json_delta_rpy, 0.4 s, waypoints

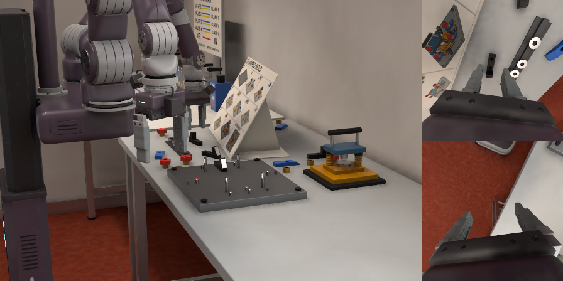R 113 -475 230, 0 -1 -100, 87 49 0, 94. L 441 364 67, 0 -2 -100, -99 -16 0, 42. Base. Camera -204 -1737 592, 31 92 -26, 95 -32 -1

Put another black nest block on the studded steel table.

{"right": {"position": {"x": 0.0, "y": -0.6, "z": -0.3}}, "left": {"position": {"x": 4.5, "y": 1.6, "z": -52.8}, "rotation": {"roll": 0.9, "pitch": -0.1, "yaw": 0.1}}, "base": {"forward": 0.0, "left": 0.1, "turn_left": 0.0}}
